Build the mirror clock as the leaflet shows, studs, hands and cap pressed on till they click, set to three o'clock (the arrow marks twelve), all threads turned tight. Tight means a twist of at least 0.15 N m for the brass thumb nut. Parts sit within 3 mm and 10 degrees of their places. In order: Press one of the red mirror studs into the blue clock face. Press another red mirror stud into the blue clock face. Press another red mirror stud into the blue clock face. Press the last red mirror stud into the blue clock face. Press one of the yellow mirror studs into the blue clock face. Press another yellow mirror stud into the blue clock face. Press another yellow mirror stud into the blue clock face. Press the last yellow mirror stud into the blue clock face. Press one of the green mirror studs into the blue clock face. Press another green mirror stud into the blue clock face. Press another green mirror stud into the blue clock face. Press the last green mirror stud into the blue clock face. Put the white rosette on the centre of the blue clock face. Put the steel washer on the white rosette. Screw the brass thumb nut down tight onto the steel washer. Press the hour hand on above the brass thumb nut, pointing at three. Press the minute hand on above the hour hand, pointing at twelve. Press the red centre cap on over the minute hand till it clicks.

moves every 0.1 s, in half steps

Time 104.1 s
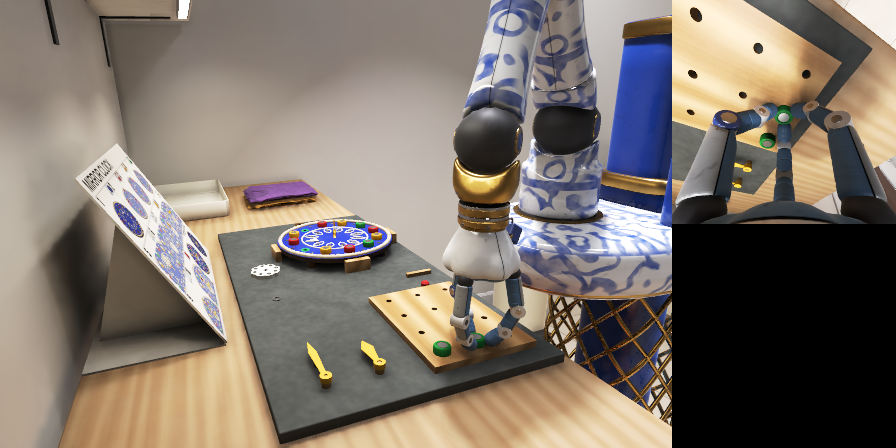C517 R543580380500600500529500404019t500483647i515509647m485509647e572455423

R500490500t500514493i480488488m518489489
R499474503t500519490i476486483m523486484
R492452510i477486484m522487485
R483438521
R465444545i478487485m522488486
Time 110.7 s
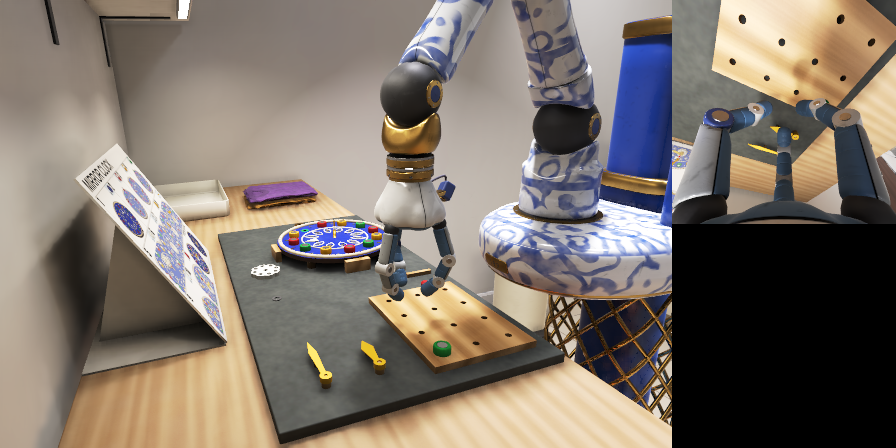C517 R524567388500600500529501404032t500476647i521512646m479512646e569452432

R549516414
R540526430
R524532457
R511532481
R502520496
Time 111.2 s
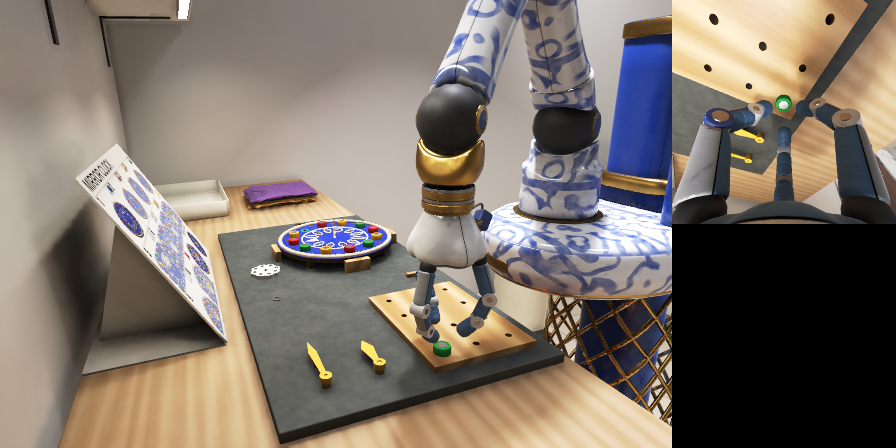C517 R531574376500600501529501404032t500476647i521512646m479512646e569457423

hold
hold
hold
R500510500
R501520502
R501524502
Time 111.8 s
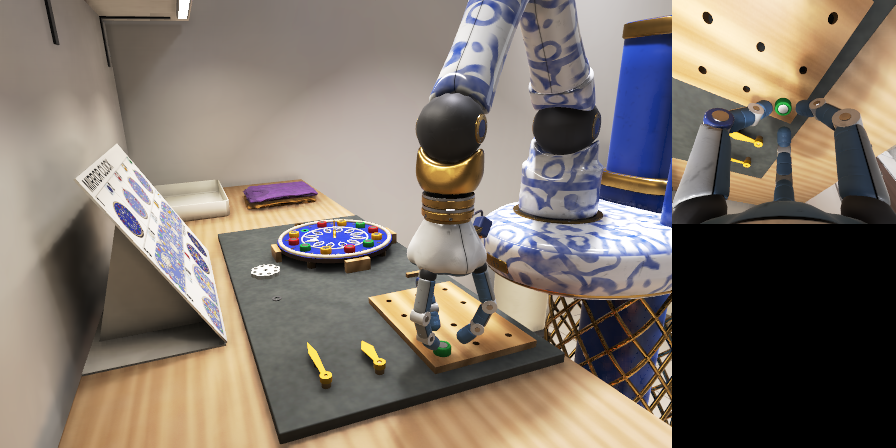C517 R531576376500600500529500404032t500476647i521512646m479512646e568458422

R498522501t500503500i498499500m501499500
R500518500t500505500i496498500m503498500
R500510500
R500504500t500505500i496498500m503498500
Rt500505500i496498500m504498500
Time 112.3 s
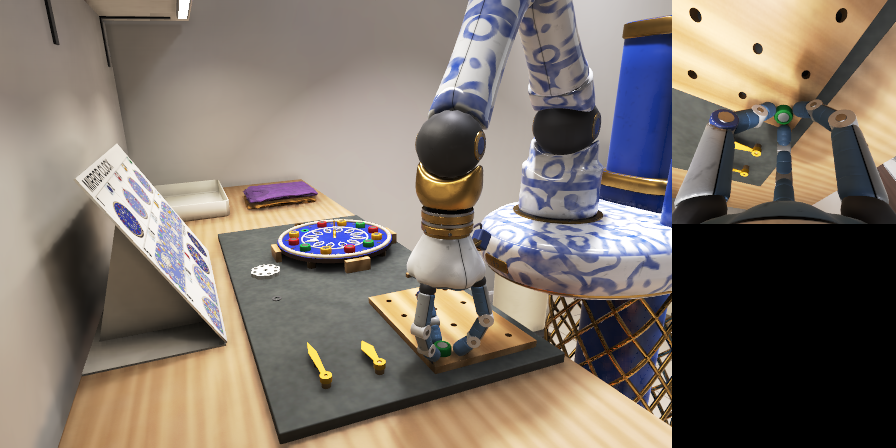C517 R531580376500600500529500404024t500481647i517510646m482511646e567460420

Rt500505500i496498500
Rt500499500i496498500m504498500
Rt500499500i501500500m504498500
R500500500m501499500
R500488500t500509496i491495495m507495496
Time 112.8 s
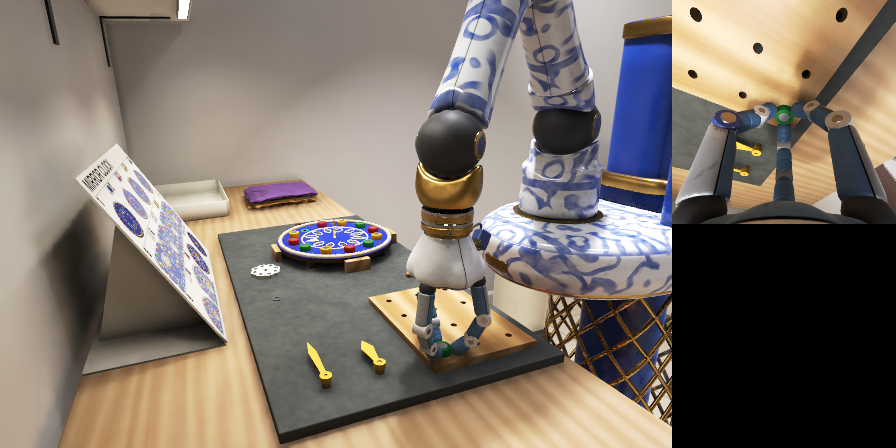C517 R531580376500600500529500404020t500482647i516509647m485509647e567460420

R499470503t500516493i481490490m515491491
R497444509t500516493i481490490m515491491
R492426520i483490491m515491491
R478426546t500513494i484489491e525464544
R467440573t500515493i482488489m518490489
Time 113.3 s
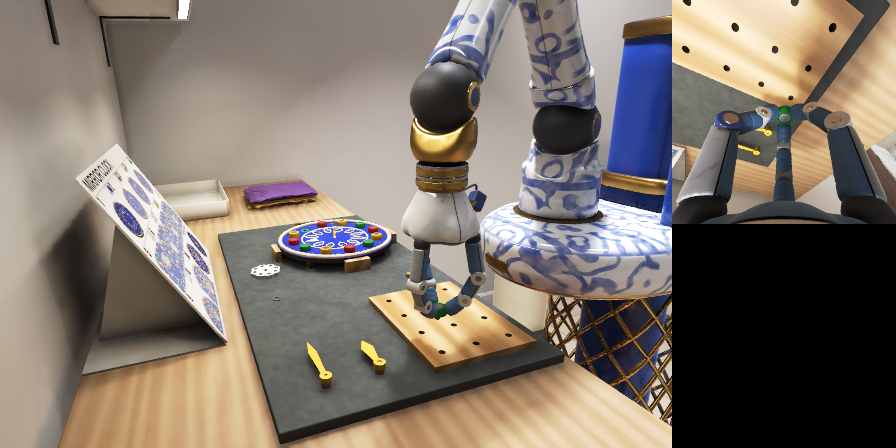C517 R529566381500600500529500404016t500485646i514509646m486508646e571453428

R459464593t500517491i480486487m520489487
R455484602t500519490i478486485m522487485
R452496604t500516491i480487487m519489488
R452500604t500513493i484490490m515491491
R452500604
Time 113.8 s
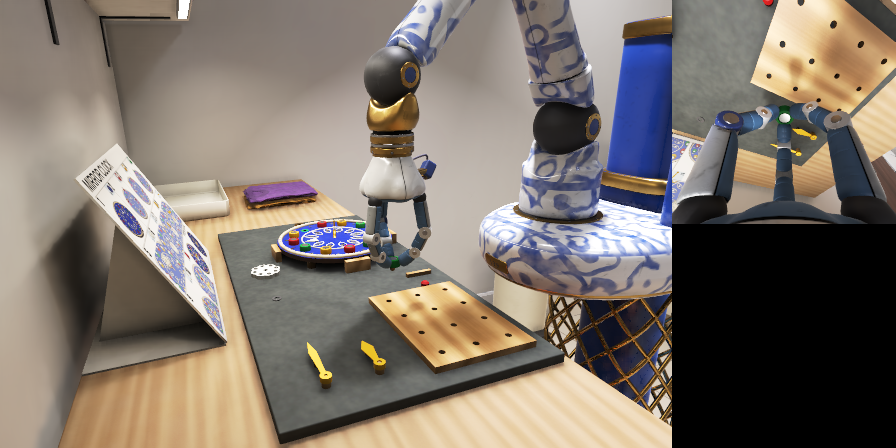C517 R517561407500600499529499404015t500485646i514508646m486508646e571448441

R455500605
R455500605
R454500603
R454500603
R455500605
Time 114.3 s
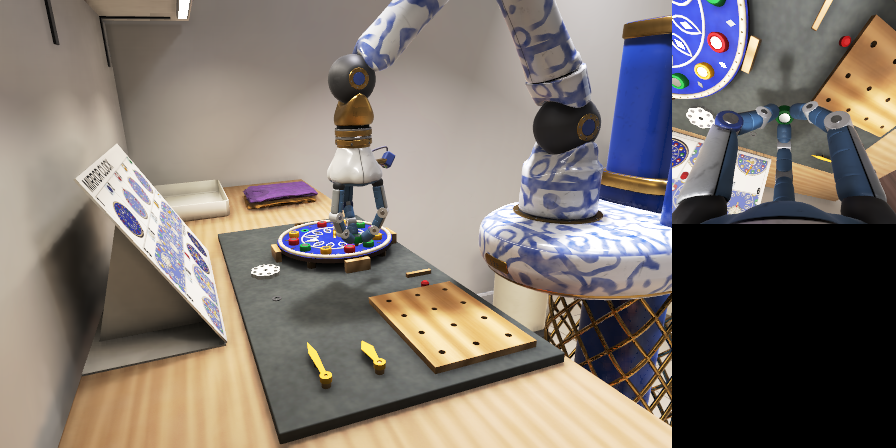C517 R505561434500600499529499404015t500485646i514508646m486508646e566448451

R453500606
R452500604
R454500603
R454500603t500514493i483489490m516490490
R455500605t500513494i484490491m515491491e470520530
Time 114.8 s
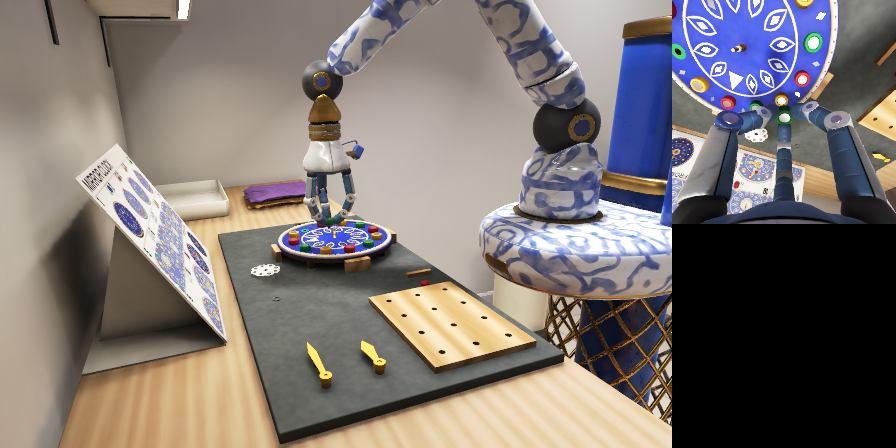C517 R493561462501600499529499404015t500485646i514508646m486508646e559452461

R455500605t500514493i483489490m516490490
R454500603
R455504602t500513493i484490490m515491491
R460516592t500514493i483489490m516491490
R466526576t500516491i481488487m519489488
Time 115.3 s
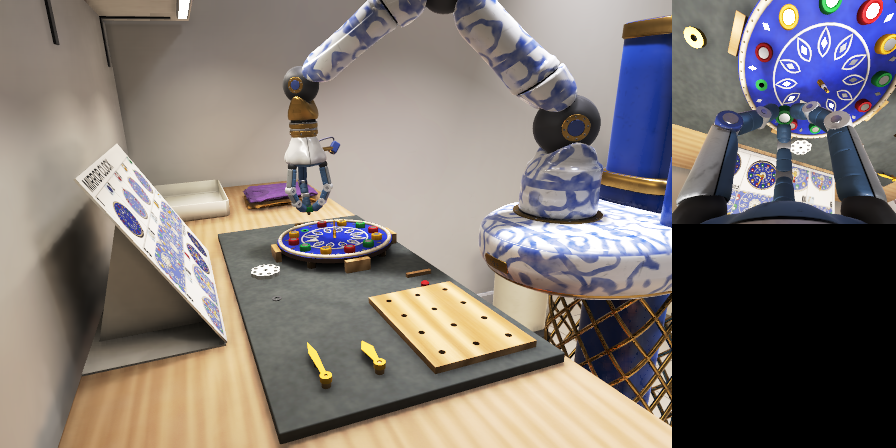C517 R481563489501600499529499404015t500485646i514508646m486508646e549460472

R479532548t500518490i479486485m521488486
R490532521t500516492i481488488m518489489
R496520505t500514493i483489490m517490490
Rt500513494i484490491m515491491
R502500499501500502500
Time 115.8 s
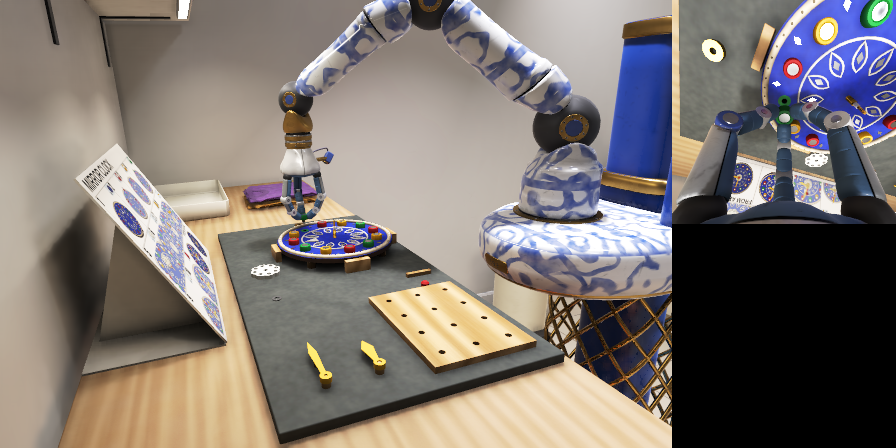C517 R478569495501600499529499404015t500485646i514508646m486508646e545465475

R502498499
hold
hold
hold
R500508500t500521488i475485482m524486483
R501516502t500529481i467480472m532481473
